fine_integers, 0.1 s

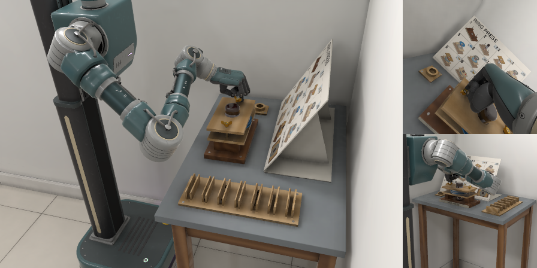R 457 128 898, 31 9 -95, 90 28 33, 0, tips 21 44 80, 17 48 125, 6 43 75, -10 40 66, -22 39 60. Base. Camera 730 -985 1540, -29 77 -56, 95 32 -5
45707,12756,89827,17366,23457,3922,0,2134,4369,8036,1727,4814,12464,621,4308,7455,-964,4038,6600,-2177,3874,6002,0,0,0

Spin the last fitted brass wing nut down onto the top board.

44663,11307,89788,17379,23436,3909,0,2154,4440,7990,1654,5145,12508,620,4308,7445,-962,4039,6590,-2178,3903,6060,-9,-24,-5
